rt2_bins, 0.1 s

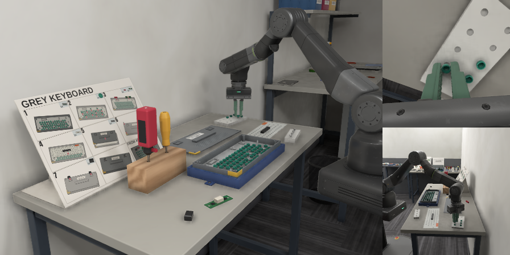R 724 -108 35, 0 0 -100, 70 72 0, 12. Base. Camera -374 1085 448, 74 -61 -28, -64 -77 -2

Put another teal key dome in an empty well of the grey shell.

0 121 134 135 128 128 128 233 128 128 128
